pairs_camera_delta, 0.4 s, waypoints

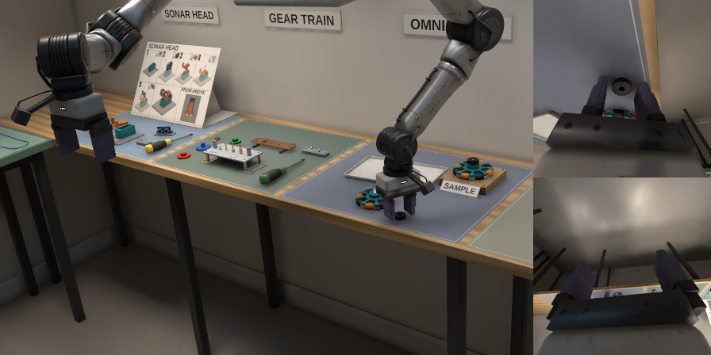R -325 -50 1215, 11 91 39, -78 -16 60, 94. L 324 81 1642, 11 91 40, -93 23 -27, 44. Base. Camera 1600, -11 -91 -39

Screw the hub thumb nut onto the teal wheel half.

R: position x=+0 y=+0 z=+0 | L: position x=+1 y=+7 z=+3 grip=-26 | base forward=+0 left=+0 turn_left=+0.0
